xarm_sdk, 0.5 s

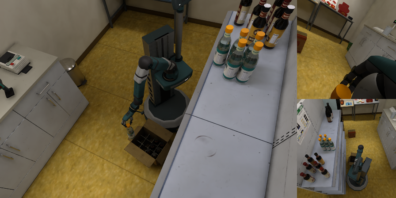R 186 -523 675, 21 -24 -95, -3 -97 24, 25, tips 15 27 124, 22 68 125, 4 65 125. Base. Camera 900 -599 2104, -49 21 -85, 53 84 -10
arm.set_servo_cartesian([186.1, -522.8, 675.3, 166.0, -12.1, 1.4])
arm.set_gripper_position(219)
arm.move_thumb(14.6, 26.8, 124.3)
arm.move_index(21.8, 68.1, 125.4)
arm.move_middle(3.5, 64.8, 124.9)
base.move(0.0, 0.0, 0.0)

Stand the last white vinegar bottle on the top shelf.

arm.set_servo_cartesian([186.5, -522.2, 704.9, 165.9, -12.1, 1.4])
arm.set_gripper_position(91)
arm.move_thumb(19.1, 58.3, 112.2)
arm.move_index(20.2, 45.3, 117.7)
arm.move_middle(4.4, 56.4, 121.7)
